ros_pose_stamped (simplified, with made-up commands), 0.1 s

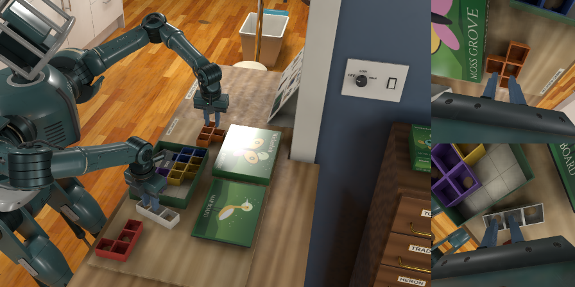R 421 -102 50, 5 14 -99, 94 -33 0, 24. L 490 315 76, 0 19 -98, -100 -1 0, 24. Base. Camera 846 -1043 992, -20 79 -58, 97 25 1
right_pose: {position: {x: 0.4214, y: -0.1015, z: 0.0496}, orientation: {x: -0.813, y: -0.578, z: -0.060, w: 0.045}}
right_gripper: {position: 0.0243}
left_pose: {position: {x: 0.4901, y: 0.3147, z: 0.0758}, orientation: {x: -0.706, y: 0.701, z: 0.069, w: 0.068}}
left_gripper: {position: 0.0240}
base: {forward: 0.0000, left: 0.0000, turn_left: 0.000}

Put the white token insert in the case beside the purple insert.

right_pose: {position: {x: 0.4215, y: -0.1016, z: 0.0395}, orientation: {x: -0.813, y: -0.578, z: -0.060, w: 0.044}}
left_pose: {position: {x: 0.4898, y: 0.3145, z: 0.0761}, orientation: {x: -0.706, y: 0.701, z: 0.069, w: 0.068}}
